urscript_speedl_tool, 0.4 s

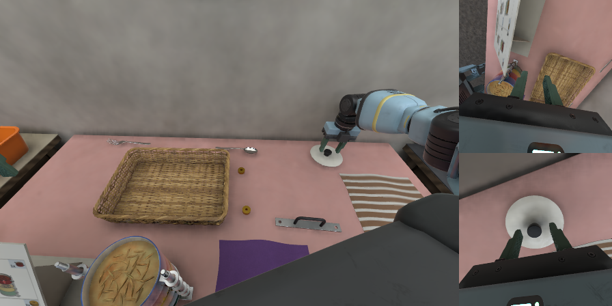R 418 528 535, -1 100 0, 99 1 -11, 55. L -375 238 169, 0 100 0, -7 0 100, 32. Base. Head -18 46. Camera 1370, 0 72 70, 100 0 0

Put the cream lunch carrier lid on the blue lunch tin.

speedl(in_tool([0.000, -0.001, 0.022, 0.00, 0.00, 0.00]), a=5) # right
rq_move(127) # right
speedl(in_tool([0.000, 0.000, 0.000, 0.00, 0.00, 0.00]), a=5) # left
rq_move(180) # left
set_base([0.000, 0.000, 0.000])
set_head([0.00, 0.00])
